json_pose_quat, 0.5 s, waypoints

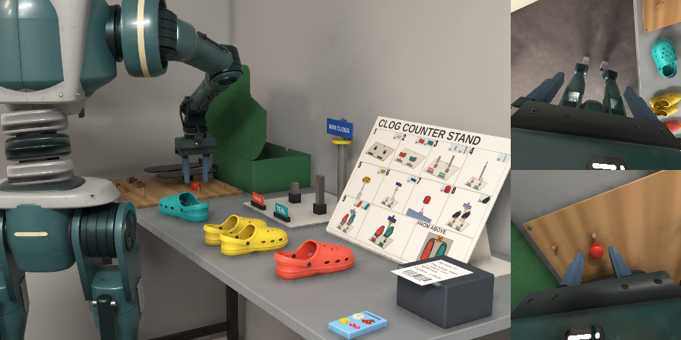R 575 -253 845, 1 1 -100, -43 90 1, 46. L 271 51 1077, 0 0 -100, 0 -100 0, 110. Base. Camera -1431 -455 1294, 98 1 -21, 1 -100 -1
{"right": {"position": [0.575, -0.253, 0.845], "rotation": [0.004, -0.220, 0.975, 0.004], "gripper": 0.046}, "left": {"position": [0.271, 0.051, 1.077], "rotation": [0.000, 1.000, 0.001, 0.000], "gripper": 0.110}, "base": [0.000, 0.000, 0.000]}

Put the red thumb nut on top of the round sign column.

{"right": {"position": [0.575, -0.253, 0.825], "rotation": [0.005, -0.220, 0.975, 0.003]}}
